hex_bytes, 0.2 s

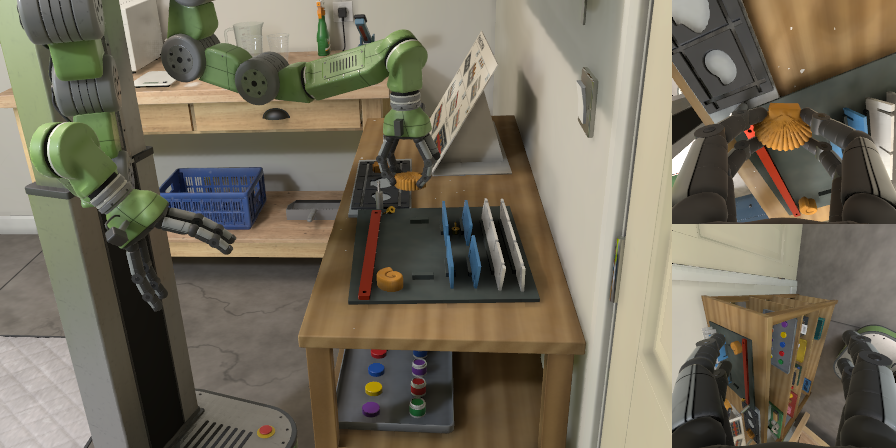R -255 511 964, 60 80 -2, -80 60 -1, 126, tips 18 -74 147, 18 74 147, -18 74 147, -18 -74 147. L 119 544 1381, 3 100 -2, 89 -4 -46, 35, tips 19 25 146, 18 -26 146, -18 -30 146, -18 29 146. Base. Camera 640, -3 42 91, 100 6 0

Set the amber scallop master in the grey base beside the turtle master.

8008008008008008000008008008008008008008008008008008008009487407F27FC8023CAD74800800800800800800800800800800800800800800800
